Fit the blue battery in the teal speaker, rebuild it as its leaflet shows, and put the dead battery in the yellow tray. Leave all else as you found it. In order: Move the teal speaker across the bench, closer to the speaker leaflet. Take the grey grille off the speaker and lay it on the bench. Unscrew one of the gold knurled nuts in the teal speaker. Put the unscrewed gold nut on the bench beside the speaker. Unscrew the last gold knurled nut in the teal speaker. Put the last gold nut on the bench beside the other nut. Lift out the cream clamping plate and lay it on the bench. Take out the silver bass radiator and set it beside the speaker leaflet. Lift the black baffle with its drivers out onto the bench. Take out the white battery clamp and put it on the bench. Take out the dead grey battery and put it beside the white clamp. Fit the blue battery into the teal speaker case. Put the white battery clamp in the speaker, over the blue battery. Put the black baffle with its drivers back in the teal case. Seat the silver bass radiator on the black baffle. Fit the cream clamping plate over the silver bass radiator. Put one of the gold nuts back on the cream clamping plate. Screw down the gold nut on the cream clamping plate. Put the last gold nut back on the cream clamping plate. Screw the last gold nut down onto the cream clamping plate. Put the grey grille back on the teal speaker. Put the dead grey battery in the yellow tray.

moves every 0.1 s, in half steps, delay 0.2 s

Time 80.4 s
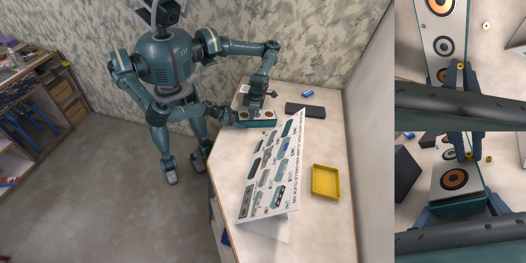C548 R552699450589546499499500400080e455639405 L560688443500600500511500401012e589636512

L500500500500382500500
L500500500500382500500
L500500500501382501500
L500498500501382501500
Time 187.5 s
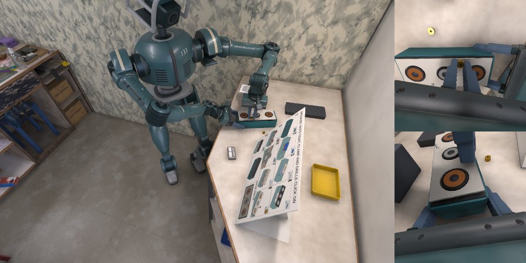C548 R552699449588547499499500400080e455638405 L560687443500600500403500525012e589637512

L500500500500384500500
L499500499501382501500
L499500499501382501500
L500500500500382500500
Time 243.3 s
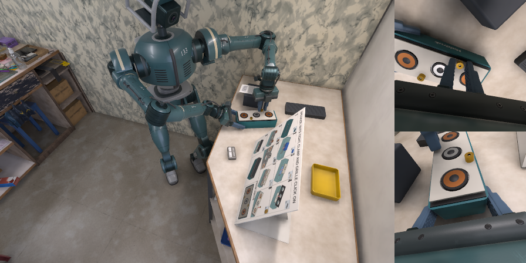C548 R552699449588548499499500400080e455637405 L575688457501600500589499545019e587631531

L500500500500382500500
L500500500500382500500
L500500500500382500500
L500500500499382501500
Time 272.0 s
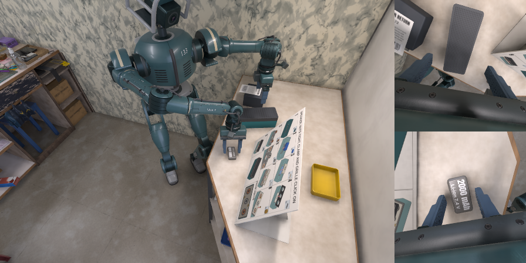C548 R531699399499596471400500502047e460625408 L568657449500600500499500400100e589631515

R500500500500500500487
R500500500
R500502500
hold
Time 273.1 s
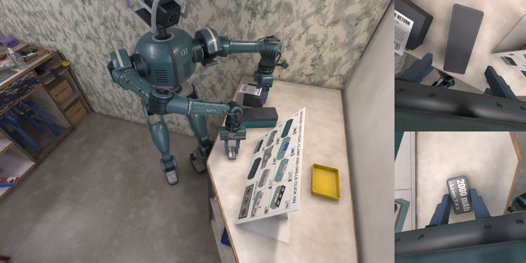C548 R531695399499596471400500502038e459622406 L568657449500600500499500400100e589631515

R459388478499510501500e458428479
R447392474500512503500
R434398469501512501500
R426406463501512501500
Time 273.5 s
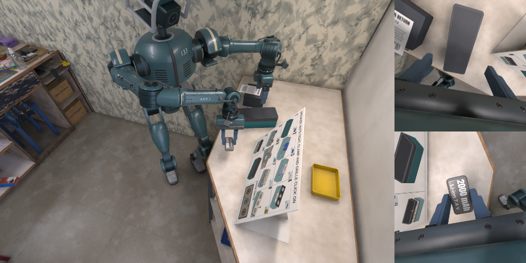C548 R524673395498595470400500507038e450608402 L568657449500600500499500400100e589631516

R419412459500512500500
R415418457500512500500e418454482
R409424454501510501500e414458486
R405430453500510503500e412466490
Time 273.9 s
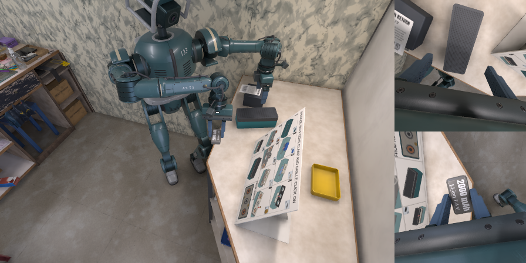C548 R505650386496596471401501517038e432597396 L568657449500600500499500400100e589631516

R403436452500510500500e411474491
R402440450500510500500e411478497
R399442450501508501500
R399446450501508501500
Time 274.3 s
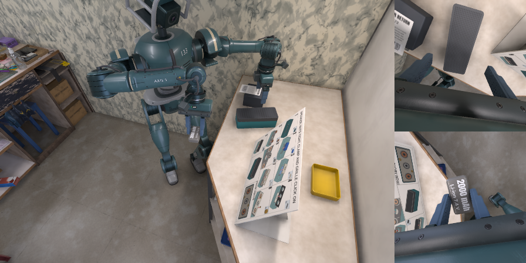C548 R487637377494596471403501523038e413591394 L568657449500600500499500400100e589631516

R399450450500508500500
R400454451499508501500
R415462457499506501500e440494513
R434470466499504501500
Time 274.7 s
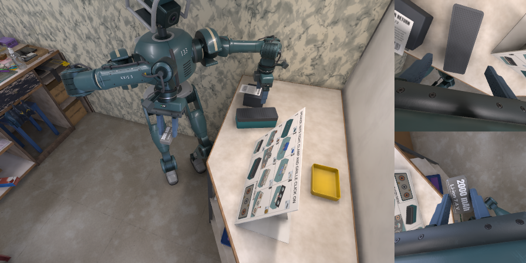C548 R464626366492596472404500529038e395591396 L568657449500600500499500400100e589631516

R462484481
hold
hold
hold
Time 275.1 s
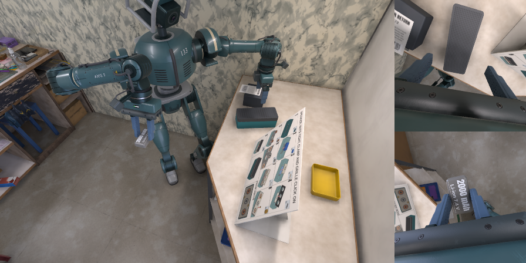C548 R452621360491595472405500531038e388590397 L567657449500600500499500400100e589631516

hold
B500499501
B500497504
B501495507
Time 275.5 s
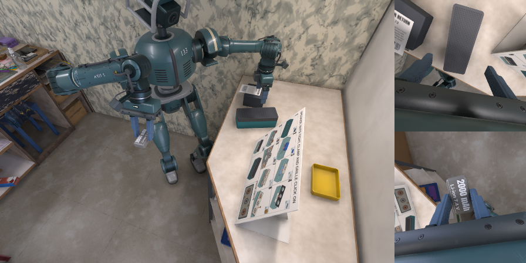C548 R452621360491595471405500531038e389590397 L567657449500600500499500400100e589631516

B501493510
B501490513
B502488516
B502486518
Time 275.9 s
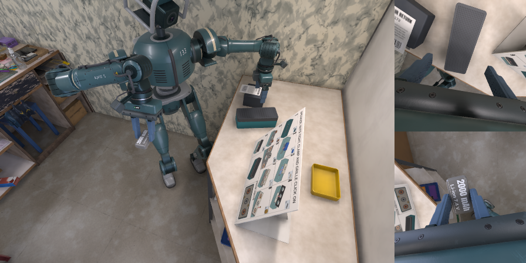C548 R454621359491595471404500528038e389590394 L566657451500600500502500400100e586631518

L501500499 B502485520
B503483523
B503481526
B503479529
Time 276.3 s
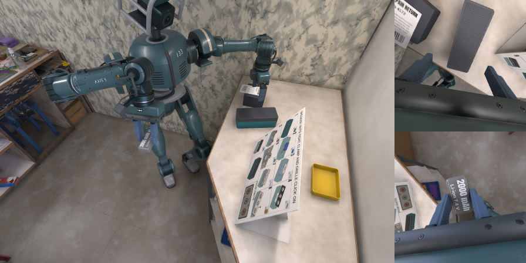C548 R457621355493595471402500521038e390590386 L563657455500600500509500400100e579631522

B504477531
B504475533
B504474536
B505472538
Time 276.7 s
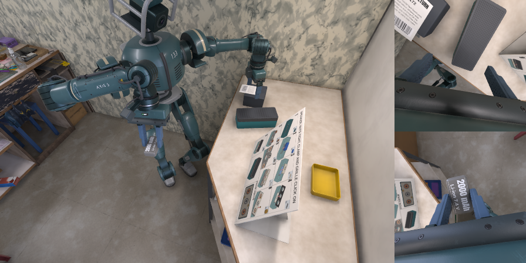C548 R462621350496595470401500513038e392590375 L559657459500600500517500402100e568631528

B505471539
B505469541
B506468543
B506467545
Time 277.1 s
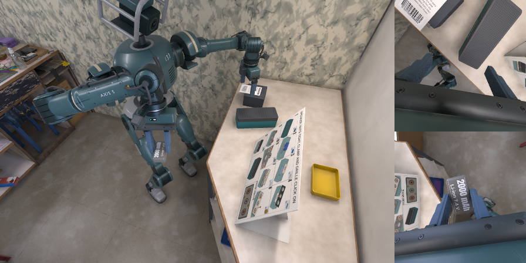C548 R470621344500595470400500499038e397590361 L551657465500600500531500405100e553631534

B506466547
B506465548
B506464549
B507463550
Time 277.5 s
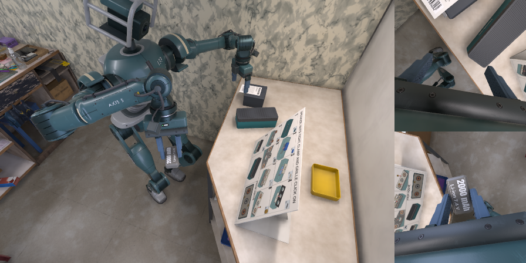C548 R478621340504595470401500487038e405590345 L543657470500600500542500409100e534631539

B507462552
B507461552
B507461553
B507461553
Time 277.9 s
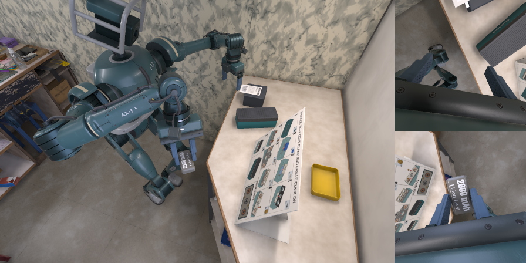C548 R489621336508595471404500471038e416590330 L533657475500600500556500417100e513631541

B507461554
B507460554
B507460554
B507460554
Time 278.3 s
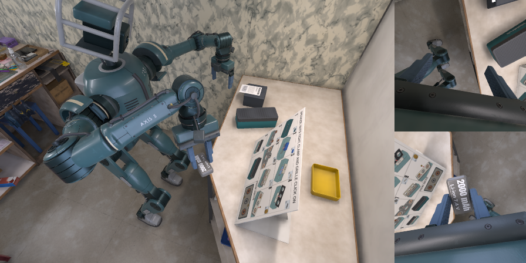C548 R503621333514595473411500454038e430590315 L520657478500600500570500429100e491631540

B507460554
B507461553
B507461553
B507461552
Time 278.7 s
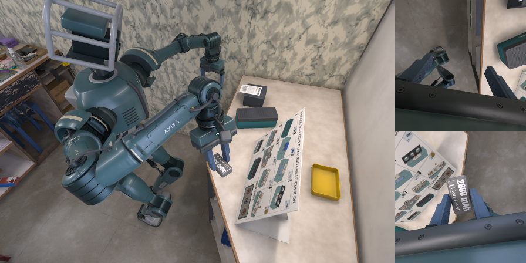C548 R513621333517595476419500442038e446590303 L510657478500600500580500440100e469631535

B507462551
B507463550
B507464550
B506465548
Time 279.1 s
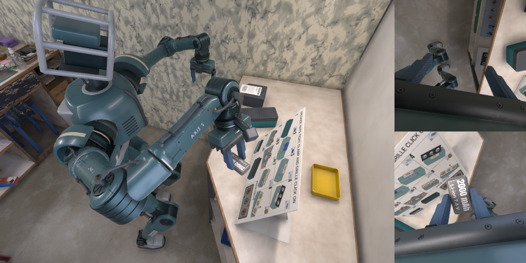C548 R525621334521595479429500430038e463590294 L498657477500600500588500453100e449631527

B506466547
B506467545
B505468544
B505469542
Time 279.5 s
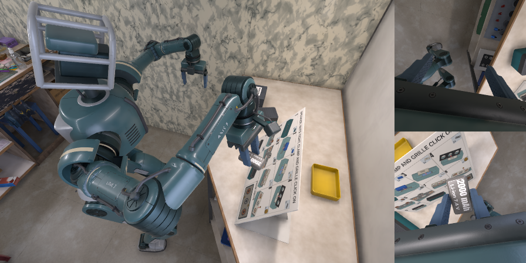C548 R535621337524595482440500420038e480590289 L488657475500600500594500467100e433631517

B505470540
B505472537
B504474535
B504475533
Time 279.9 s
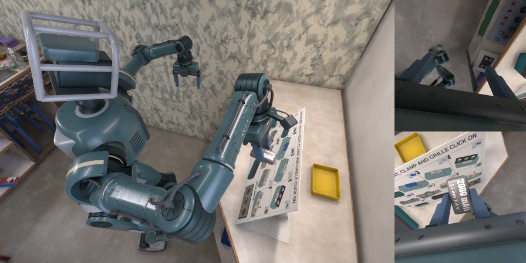C548 R545621341526595485451500413038e495590286 L479657472500600500598500480100e420631507

B504477531
B503479529
B503481527
B503482524
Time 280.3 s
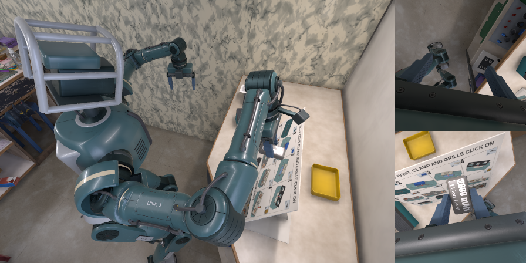C548 R550621344527595488459500409038e506590285 L474657469500600500599500488100e410631497

B502484521
B502487518
B502489515
B501490513
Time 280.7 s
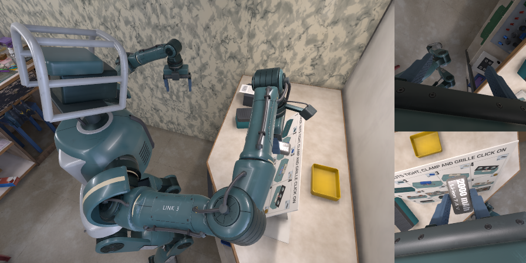C548 R554621347528595489465500406038e515590285 L470657466500600500600500495100e404631491

B501492510
B501495507
B500497504
B500499502
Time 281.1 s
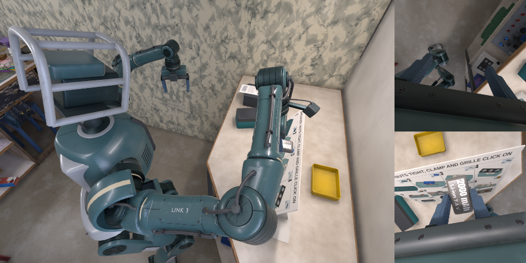C548 R556621349528595490468500405038e518590286 L468657465500600500600500498100e402631487

B498498504
B495495510
B492490517
B489487523
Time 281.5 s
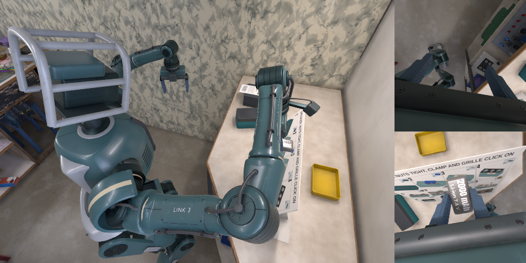C548 R556621350529595491470500405038e519590286 L466657465500600500600500500100e399631485

B486483530
B484480536
B481477541
B479474546
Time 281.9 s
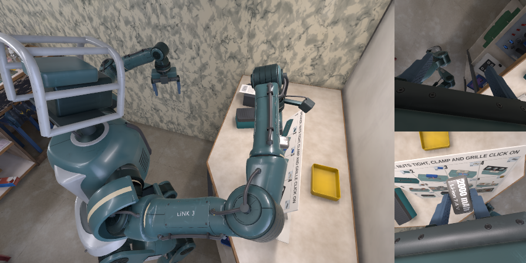C548 R552621354529595494480500402038e522590286 L451657458500600500600500510100e385631474

B477471552
B475468556
B473466559
B472464563
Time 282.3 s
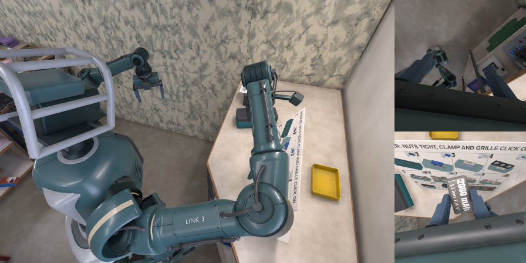C548 R547621358530595498493500400038e527590288 L433657448500600500597500524100e363631452

B471463566
B470461568
B469460570
B469460571
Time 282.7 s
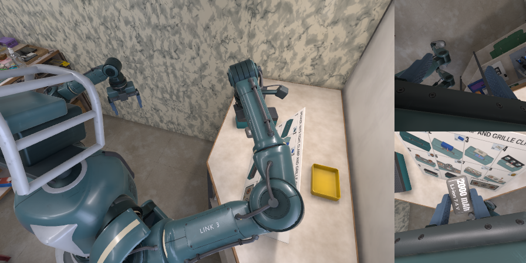C548 R539621364530595504513500401038e534590290 L409657429500600500590500543100e339631419

B469460571
B469460570
B469460569
B470461568
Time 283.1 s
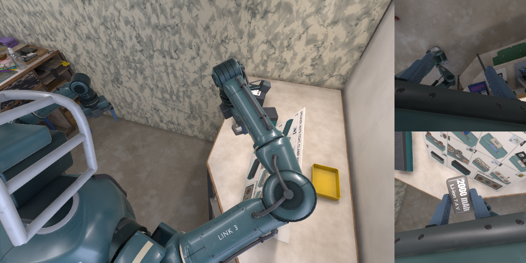C548 R529621368528595510535500406038e539590295 L387657403500600500579500561100e322631379

B471462566
B472464563
B474467560
B475469556
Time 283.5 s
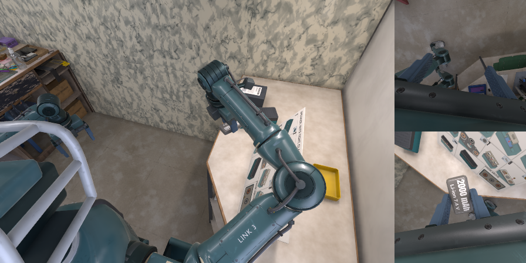C548 R519621369526595516553500415038e544590300 L374657375500600500565500576100e314631338

B477471551
B479474546
B482477541
B484481535
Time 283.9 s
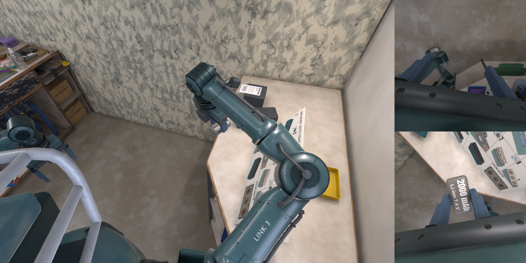C548 R511621369523595520566500425038e547590305 L367657352500600500552500585100e314631306

B486484529
B489487523
B492491517
B495495510
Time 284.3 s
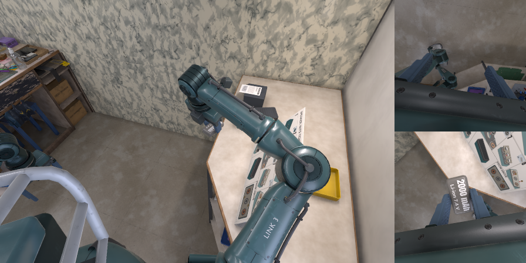C548 R507621369521595522572500431038e548590308 L364657338500600500544500590100e316631287

hold
B500499501
B500499502
B499498504
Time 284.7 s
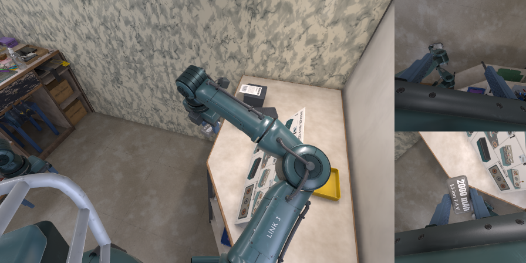C548 R506621369520595522574500432038e548590309 L364657335500600500542500591100e317631284

B497497505
B497497506
B496496507
B496495508
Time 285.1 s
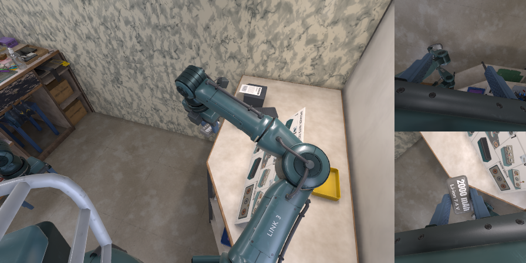C548 R505621368520595522575500434038e548590309 L363657333500600500541500591100e317631281

B496495509
B495495510
B495494511
B494493512
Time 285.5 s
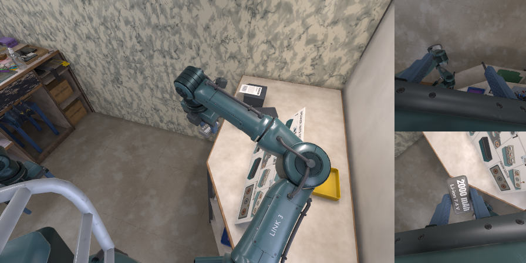C548 R503621368519595523577500436038e549590310 L363657328500600500538500592100e318631275

B494493512
B494493513
B494493514
B493492514
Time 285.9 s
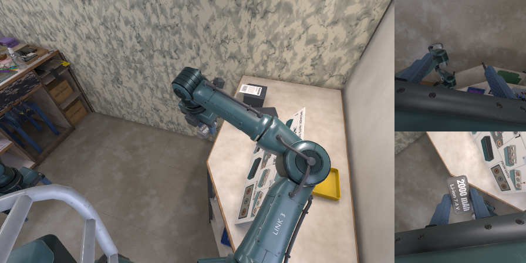C548 R502621368519595524579500438038e549590311 L363657323500600500535500594100e320631268

B493492514
B493492515
B493492515
B493492515
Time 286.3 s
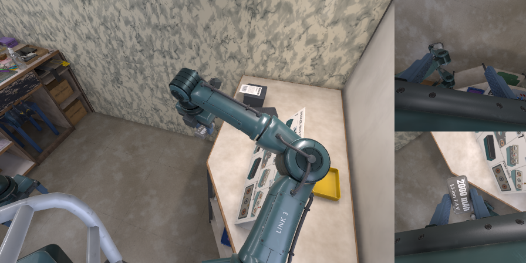C548 R500621367517595524582500442038e549590313 L363657316500600500531500595100e323631259

B493492514
B494492514
B494492514
B494493514
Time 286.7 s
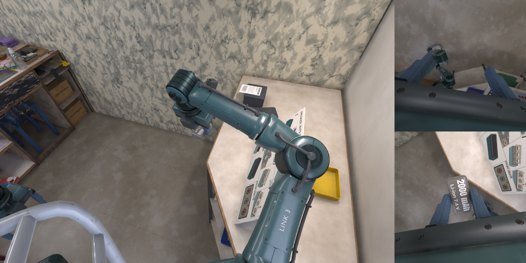C548 R498621366516595525584500446038e550590314 L363657309500600500527500596100e326631251

B494493513
B494493512
B494494512
B495494511
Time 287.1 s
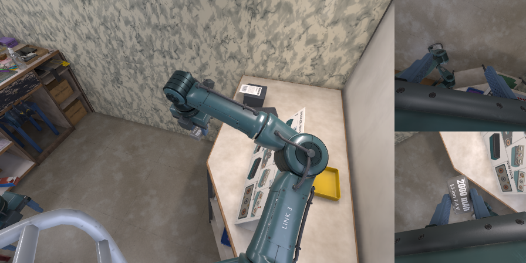C548 R496621366515595526586500449038e550590316 L364657303500600500523500597100e329631243

B495495510
B496495508
B497496507
B497497506
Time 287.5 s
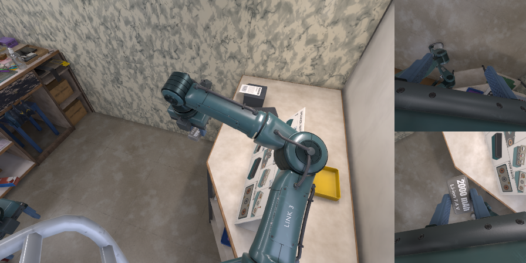C548 R494621365515595526588500452038e550590317 L365657299500600500520500598100e331631237

B497497506
B498498504
B499499503
hold
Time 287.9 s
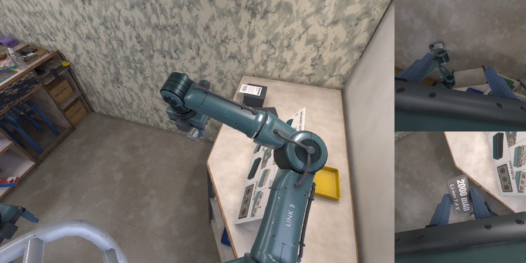C548 R494621364514595527588500453038e550590317 L365657296500600500518500598100e332631234

hold
hold
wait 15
R521488508e510486487
R546476519e521482478
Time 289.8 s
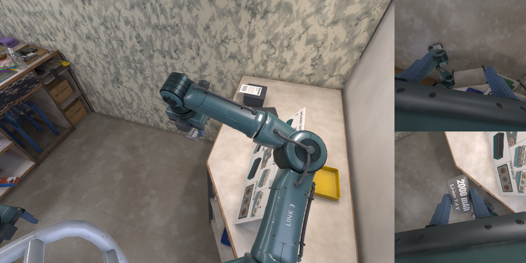C548 R493621364514595527589500454038e550590317 L365657296500600500518500598100e332631234

R574472527e537496477
R598474533e548508478
R613478532e552514476
R617482527e552516474
